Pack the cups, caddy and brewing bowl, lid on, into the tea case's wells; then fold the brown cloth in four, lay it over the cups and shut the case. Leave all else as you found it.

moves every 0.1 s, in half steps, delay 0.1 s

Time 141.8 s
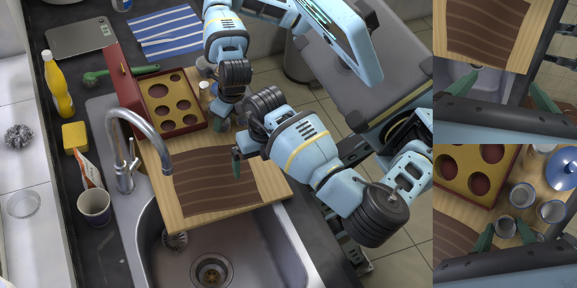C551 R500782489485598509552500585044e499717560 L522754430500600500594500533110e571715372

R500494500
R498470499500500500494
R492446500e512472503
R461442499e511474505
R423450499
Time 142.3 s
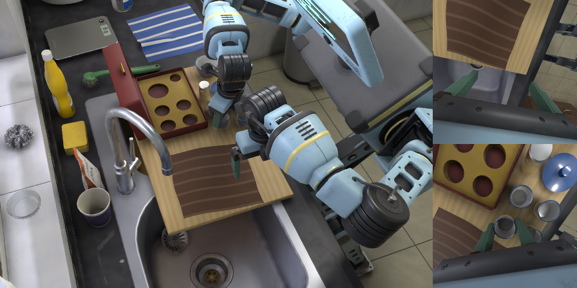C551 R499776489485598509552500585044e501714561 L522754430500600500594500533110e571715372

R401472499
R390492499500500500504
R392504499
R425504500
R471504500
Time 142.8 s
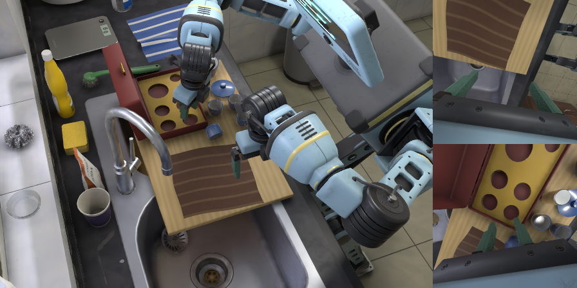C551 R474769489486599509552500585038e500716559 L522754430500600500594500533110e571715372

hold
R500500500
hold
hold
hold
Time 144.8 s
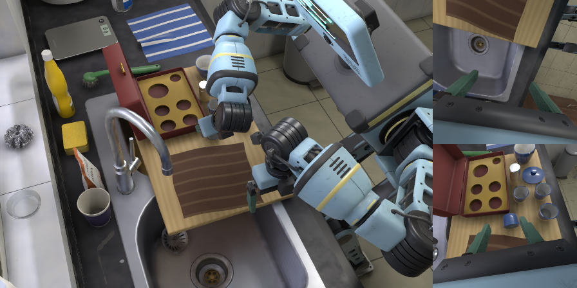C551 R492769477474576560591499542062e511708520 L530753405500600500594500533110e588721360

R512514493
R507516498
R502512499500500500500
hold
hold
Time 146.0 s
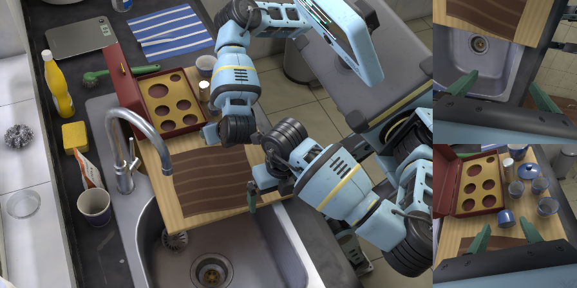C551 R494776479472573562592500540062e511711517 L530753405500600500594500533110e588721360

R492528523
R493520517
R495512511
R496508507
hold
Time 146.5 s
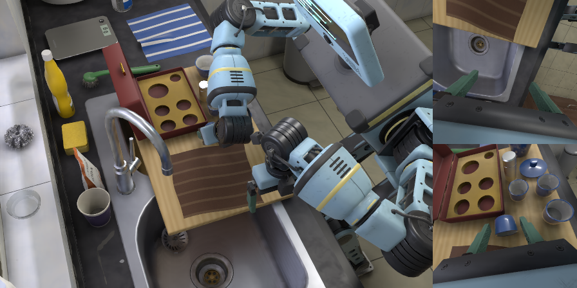C551 R492782484472573562591500541062e508713521 L530753405500600500594500533110e588721360

hold
R500500500500498500474
hold
R500500500500500500500
hold
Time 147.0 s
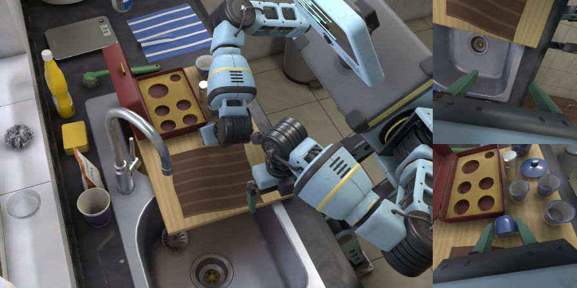C551 R492782484472573562591500541043e508713521 L530753405500600500594500533110e588721360

hold
hold
R500496500500500500492
R504474499
R507452498498500499500
R507460498486498492500
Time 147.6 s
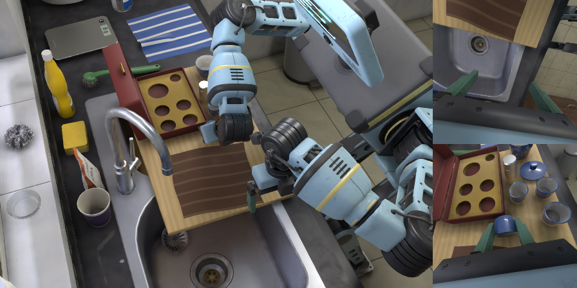C551 R493779484472573562591500541043e508712522 L530753405500600500594500533110e588721360

R506484500473498484500e489484549
R504496499467498483500e485488560
R504498499467496483500
R504498499468496481500
R505500497466498480500
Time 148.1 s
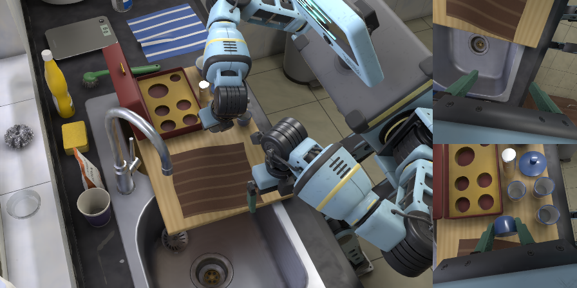C551 R494775483481589541590499544043e506708534 L530753405500600500594500533110e588721360

R505500497466498480500
R504500499467496483500
R504502499467496483500
R507502498468498481500
R507502498468498481500
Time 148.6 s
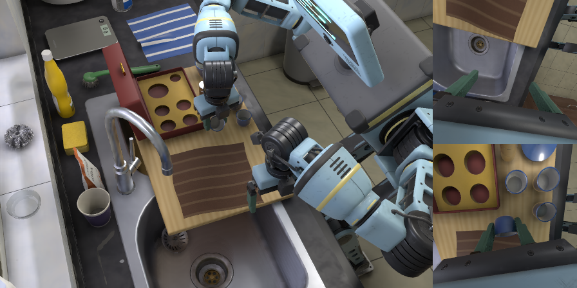C551 R496775483497599511588497547043e501713552 L530753405500600500594500533110e588721360

R505502497466496482500e494528560
R505502497466496482500
R506502500468496481500
R506504500468496481500
R505504497466498482500
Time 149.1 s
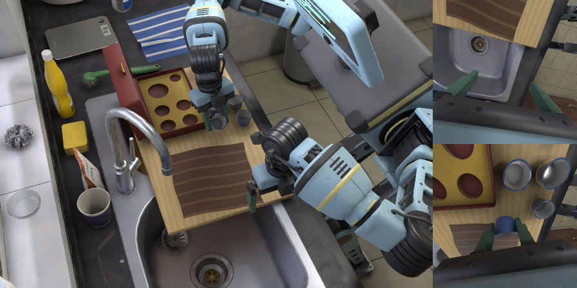C551 R497776482515597481586497551043e499721568 L530753405500600500594500533110e588721360

R505504497466498482500
R504504499468496481500
R504504499468496481500
R504504499467498483500e509540542
R505508497471498486500
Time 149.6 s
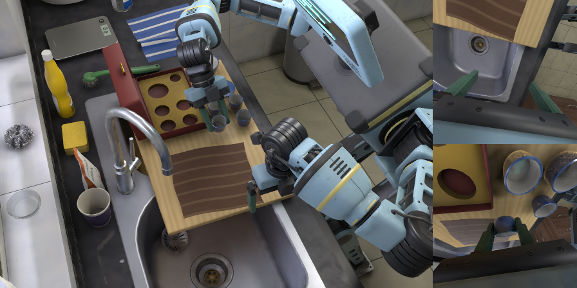C551 R498777482531583453584499554043e499734581 L530753405500600500594500533110e588721360

R507514498478498488500
R507524498488498492500
R502530499 L500500500
R502526499
R500518500500500500514
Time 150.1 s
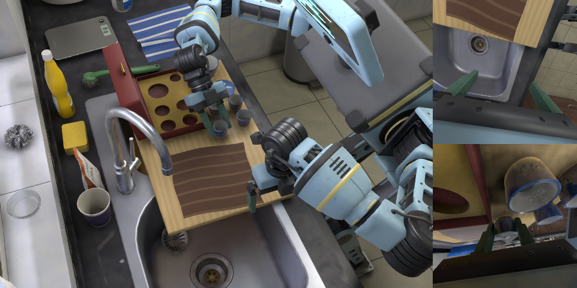C551 R500782481537573443584500555043e501743587 L530753405500600500594500533110e588721360

R500508500
hold
hold
R499498502
R492478512
R485458523502500501503
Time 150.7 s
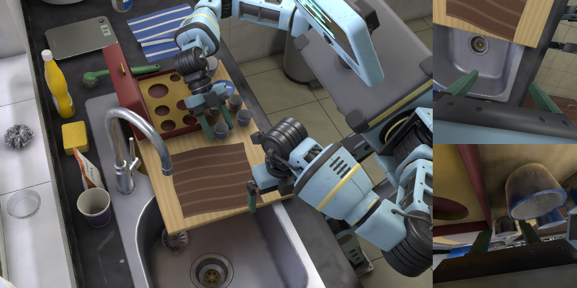C551 R500783482538573443584500555057e501744587 L530753405500600500594500533110e588721360

R488460520508496508500
R496472507516490517500
R500484500521486520500
R499490498525486523500
R501494498524486525500e493454459
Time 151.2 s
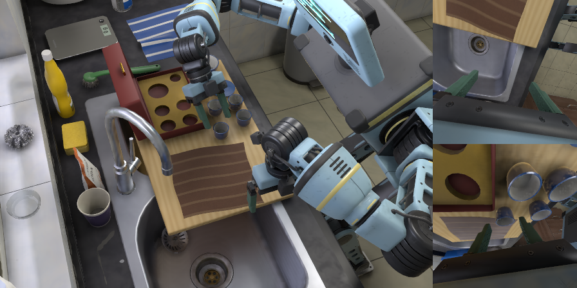C551 R498775485532583455579503561060e500737585 L530753405500600500594500533110e588721360

R501494498523486523500
R500498500515492514500
R500500500
hold
hold
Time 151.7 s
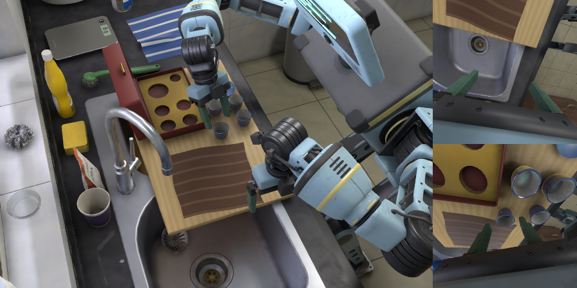C551 R498774484523592469574505567060e499729577 L530753405500600500594500533110e588721360

R502498499509492511500
R503496497519486520500
R504494495523486523500
R501494496525486523500
R501494498524486525500
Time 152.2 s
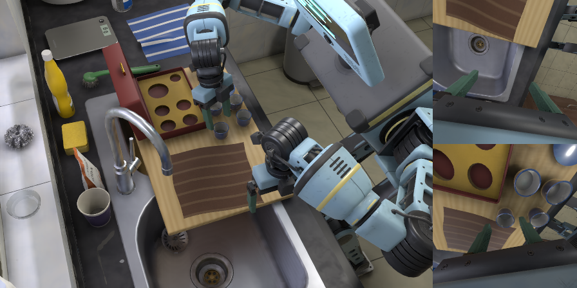C551 R498773484512598483567505574060e499724571 L530753405500600500594500533110e588721360

R501494496524486525500
R504494495523486523500e508462455
R504496495521486522500
R502496499518490517500
R502496499513492512500
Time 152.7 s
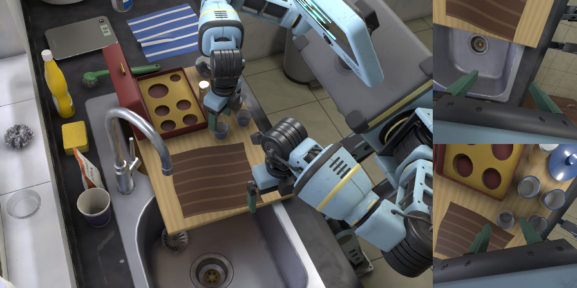C551 R499772483491600504555502583060e500715558 L530753405500600500594500533110e588721360

R501498498508494508500
R501500498505498505500
hold
hold
hold
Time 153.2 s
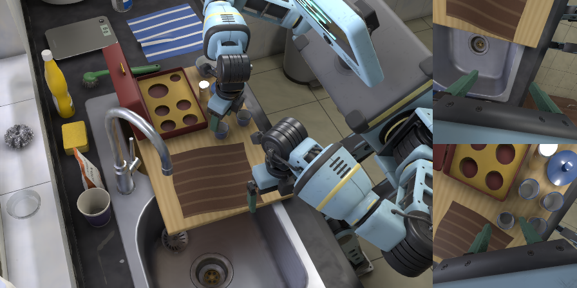C551 R499772482485598509553500585060e501712554 L530753405500600500594500533110e588721360

R499520502500498500500
R499540502
R498544501
R498536499
R500524500
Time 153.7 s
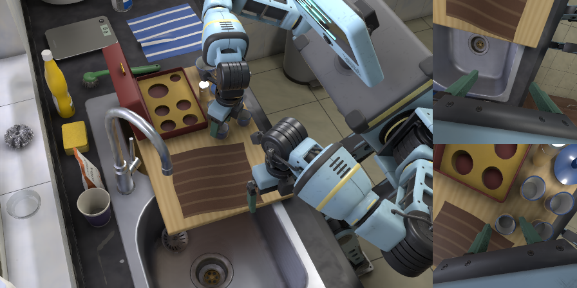C551 R499779483485598509552500585060e500715554 L530753405500600500594500533110e588721360

R500514500
R500506500
hold
hold
R500500500500500500477
hold
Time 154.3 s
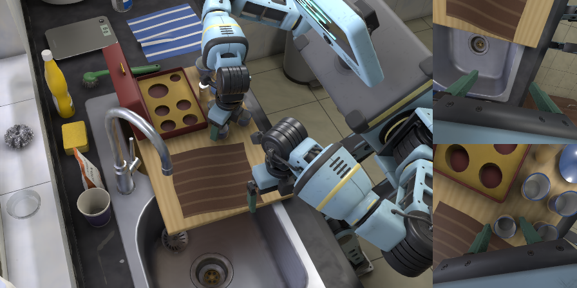C551 R499782483485598509552500585060e499717554 L530753405500600500594500533110e588721360

hold
hold
R500494500
R498472499500500500491e508480502
R491446502
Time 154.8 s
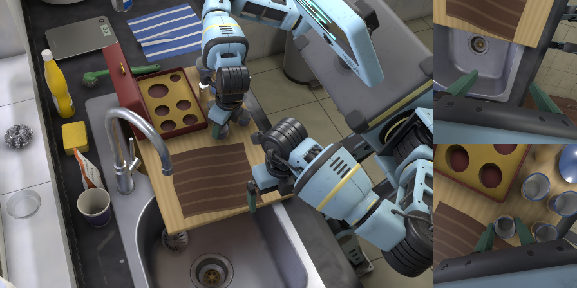C551 R499781483485598509552500585043e499717554 L530753405500600500594500533110e588721360

R460440508
R425450515
R404472517
R395492519
R395504519e493518502
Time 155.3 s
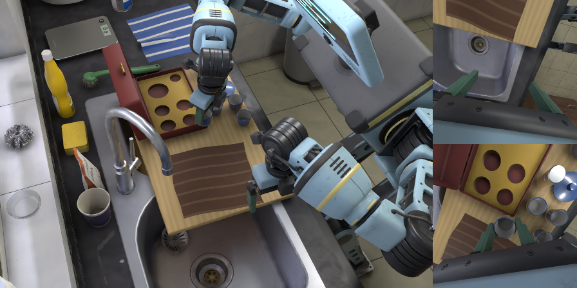C551 R485769485486599509552500585043e500714557 L530753405500600500594500533110e588721360

R401506518e495514496
R426510513e494512490
R450514507e497512497
R472512503
R485508502
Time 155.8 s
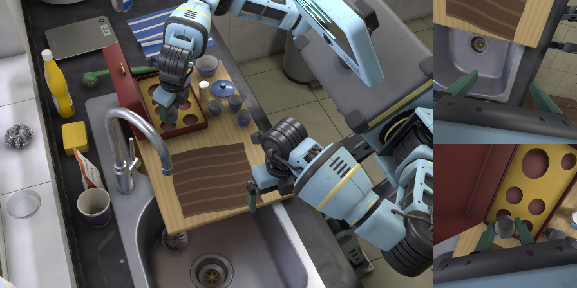C551 R463771489485598509552500585043e499718556 L530753405500600500594500533110e588721360

hold
hold
R500500500
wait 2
R504518499
R507534498
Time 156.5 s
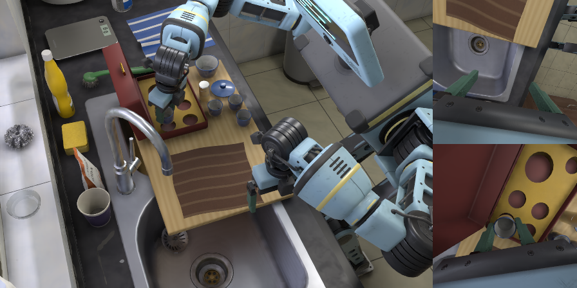C551 R461772490485598509552500585043e499719555 L530753405500600500594500533110e588721360

R504538499
R500530500
R500520500
R500512500498500499510
R500506500500500500508
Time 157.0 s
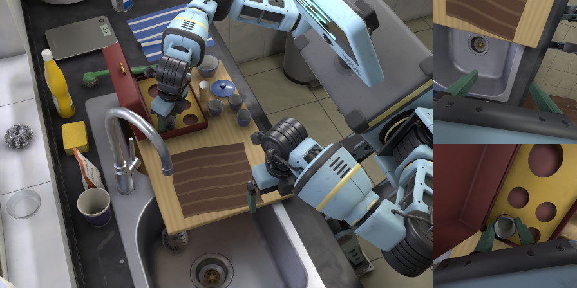C551 R461780489485598509552500585043e497723556 L530753405500600500594500533110e588721360

hold
hold
R500494500
R500470500
R506446502498500499509
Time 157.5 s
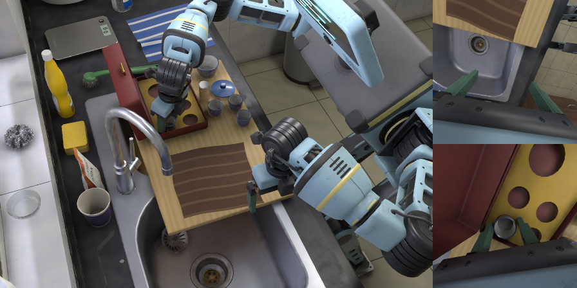C551 R461781489485598509552500585051e497723556 L530753405500600500594500533110e588721360

R532438513
R560448529500498500500e515464542
R582470541e517468557
R595492547
R597506548
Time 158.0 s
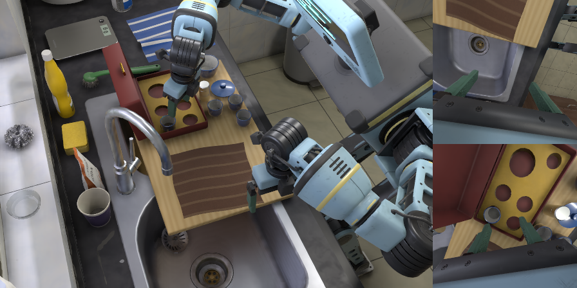C551 R473768494485598509551501586060e501715564 L530753405500600500594500533110e588721360

R590512544502500499500
R569514534
R546514521
R526514511e504498514
R515510506
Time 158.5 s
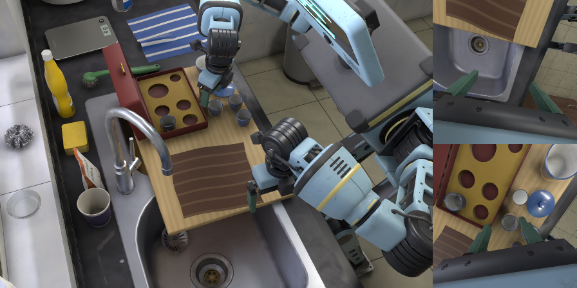C551 R493770504484598509551500586060e503715576 L530753405500600500594500533110e588721360

hold
hold
hold
R504522501
R506544500
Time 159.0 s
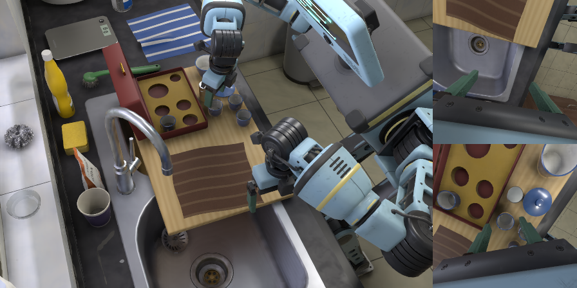C551 R495771505485598509551500586060e504714577 L530753405500600500594500533110e588721360

R504548499
R502538501
R500524500
R500514500
hold
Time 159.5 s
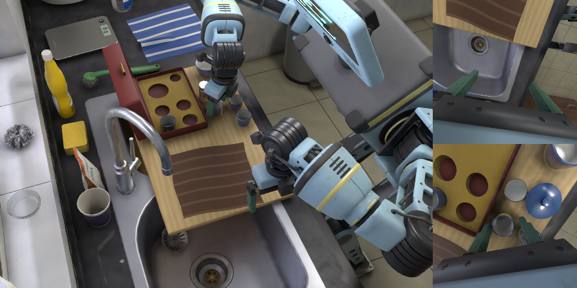C551 R496781505485598509551500586060e502719577 L530753405500600500594500533110e588721360

R500502500
R500500500500500500477
hold
hold
hold
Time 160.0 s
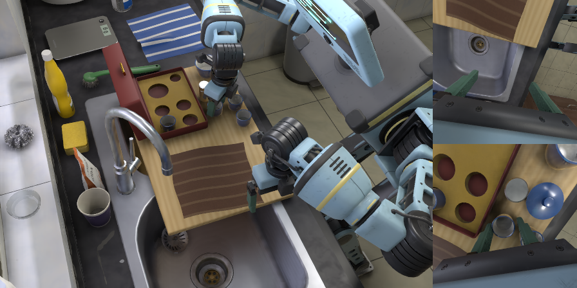C551 R496782505485598509551500586044e502719577 L530753405500600500594500533110e588721360

R500496500
R498472499500500500492
R490446499e510476503
R461440499e512472503
R428450499
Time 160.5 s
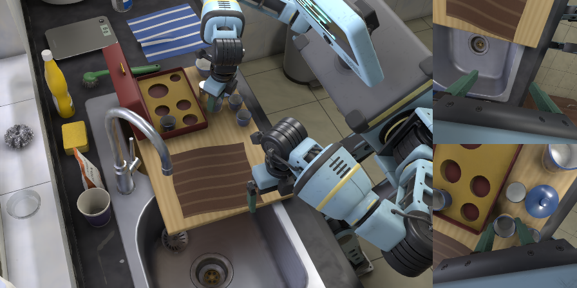C551 R495776505485598509551500586043e503717577 L530753405500600500594500533110e588721360

R401472497
R391492495
R393504495
R401506497498500501500e487514472
R426510498e490508475
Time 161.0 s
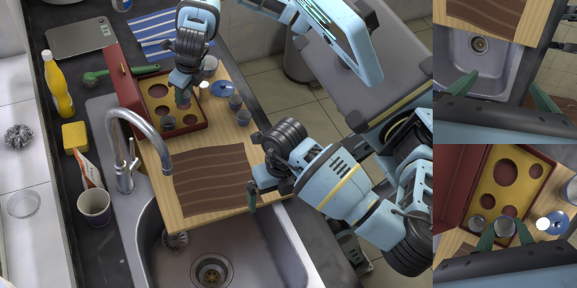C551 R470770504486599510551499586043e501718573 L530753405500600500594500533110e588721360

R451512499499500502500
R471512498
R484508498
R494504498
hold
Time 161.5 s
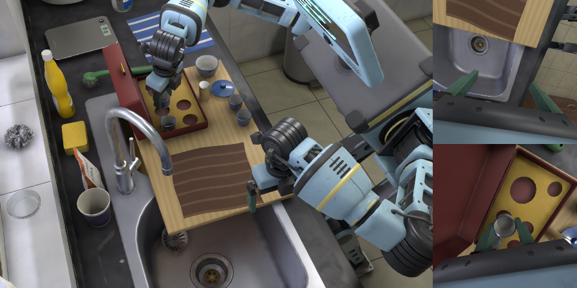C551 R458772504485598509551500586043e500720568 L530753405500600500594500533110e588721360

R500500500
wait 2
R499518498
R497534497
R496538499
R498530499
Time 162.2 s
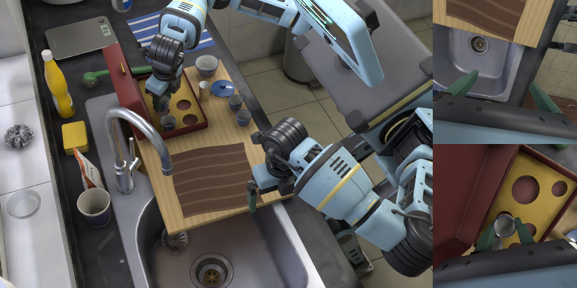C551 R457776504485598509551500586043e499722568 L530753405500600500594500533110e588721360

R500520500
R500512500500500500510
R500506500500500500508
hold
hold
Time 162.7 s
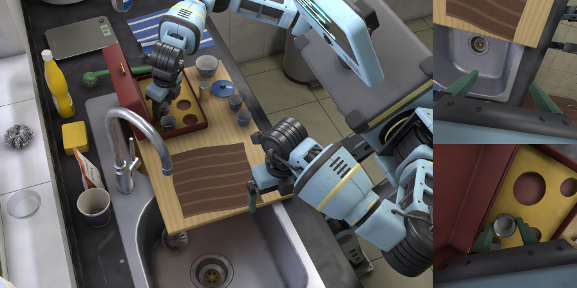C551 R457781504485598509551500586051e498724568 L530753405500600500594500533110e588721360

R500496500
R502474501
R511454499500500500509
R543456493
R576472488e511472511
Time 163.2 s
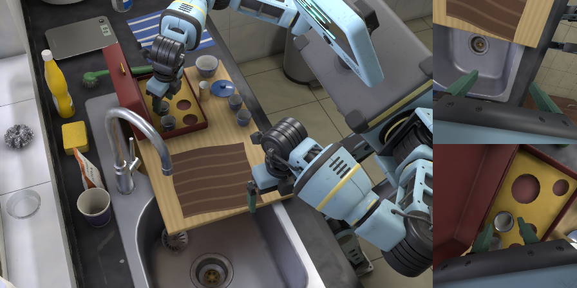C551 R459775503485598509552500586060e499722568 L530753405500600500594500533110e588721360

R593486486
R599496486
R604500485
R604498485
R602498485e507478490
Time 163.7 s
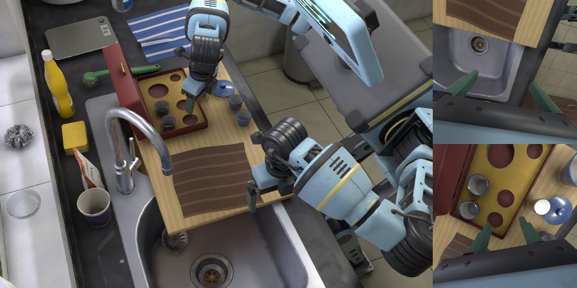C551 R485772499485598509551500586060e501717571 L530753405500600500594500533110e588721360

R602500485e507474481
R598500484500500500500
R589500487e499492473
R569500490e492508475
R548500493e493510479
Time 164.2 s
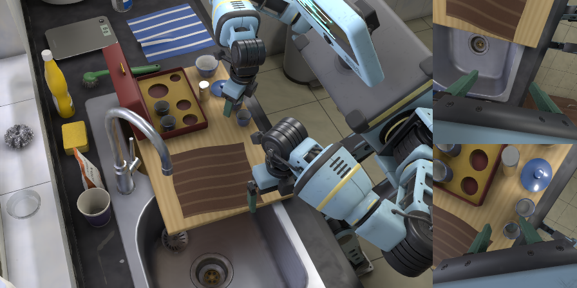C551 R510772496484598509551501586060e503712567 L530753405500600500594500533110e588721360

R526500495
R515498498
R509498498
hold
hold
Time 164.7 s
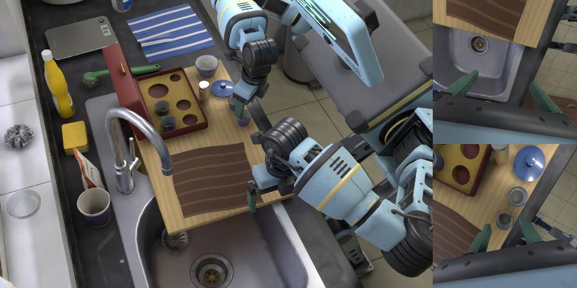C551 R516771495485598508551501586060e502712564 L530753405500600500594500533110e588721360

hold
R500522500
R500542500
R499546498
R499536498
R500524500
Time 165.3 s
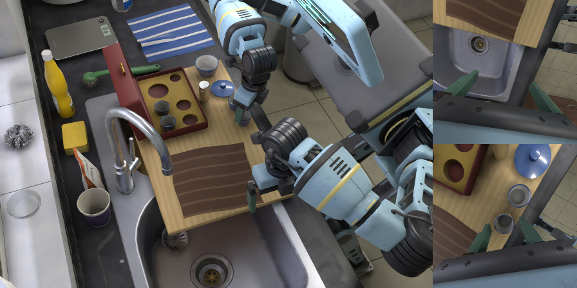C551 R516778494485599509551500586060e500716563 L530753405500600500594500533110e588721360

R500514500
hold
hold
R500500500502498501477
hold
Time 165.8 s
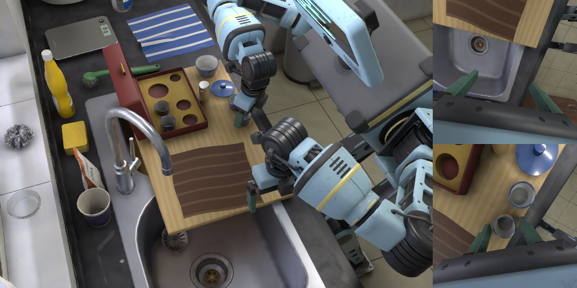C551 R516782494485599508551500586060e499718562 L530753405500600500594500533110e588721360

R500500500500500500500
hold
R500494500
R498470499500500500492
R490446499e511472511
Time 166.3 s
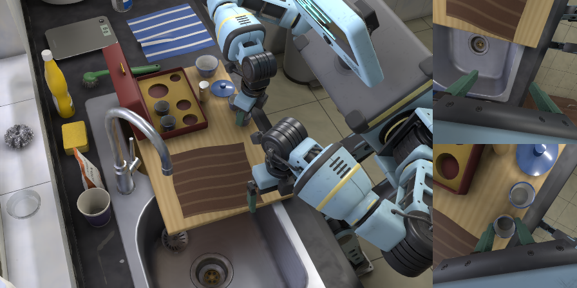C551 R516781494485598509551500586043e499718562 L530753405500600500594500533110e588721360

R458442501e512476518
R425452500e505494520
R402472500e499508518
R392490501e496514513
R392502501e495516505
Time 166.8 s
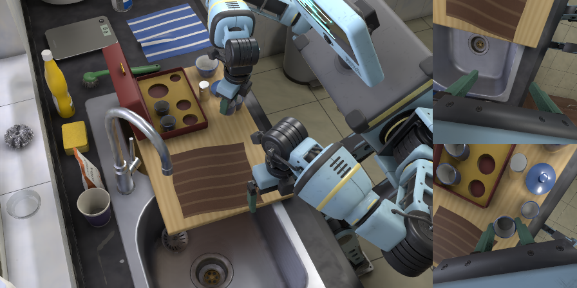C551 R501769494485599509551500586043e501715566 L530753405500600500594500533110e588721360

R399508499e493518496
R421512499e493516494
R450514501
R473512499
R486508498
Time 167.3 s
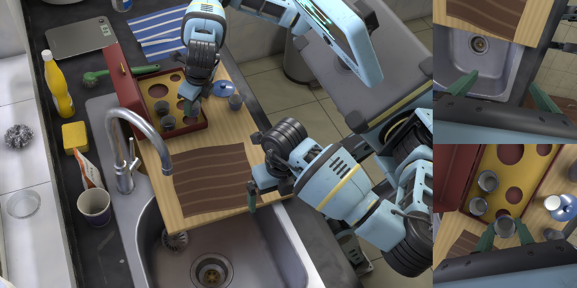C551 R479771495485598509551500586043e499719566 L530753405500600500594500533110e588721360

R492504498500500500500
hold
hold
R502500501
hold
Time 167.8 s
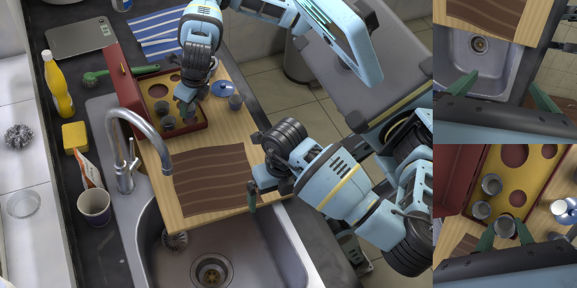C551 R476772494485598509551500586043e499720565 L530753405500600500594500533110e588721360

hold
R504516501
R506532502
R506536502
R502530501
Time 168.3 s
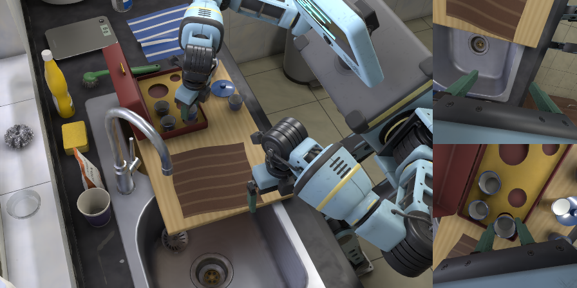C551 R477776495485598509551500586043e499721565 L530753405500600500594500533110e588721360

R500522500
R500514500500500500510
R502514501498500499508
R500508500
R500498500500500500500
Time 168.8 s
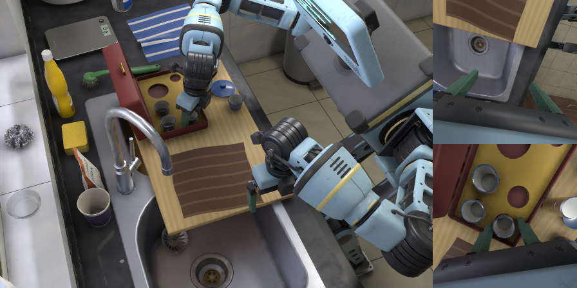C551 R478781495485598509551500586051e498724566 L530753405500600500594500533110e588721360

R500494500
R502474501
R509456505500500500509
R538456519e513472522
R569470534e516474540
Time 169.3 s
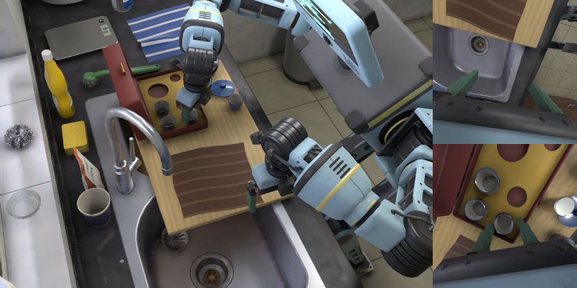C551 R478776495485598509551500586053e499722566 L530753405500600500594500533110e588721360

R588484543e517482544
R592494544e516488546
R588498543
R580498539
R562500530
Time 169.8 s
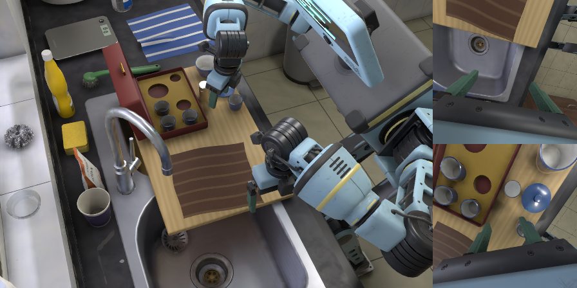C551 R500771505485598508551501586060e503717577 L530753405500600500594500533110e588721360

R540500520
R523500513
R515500506
R508500502
hold
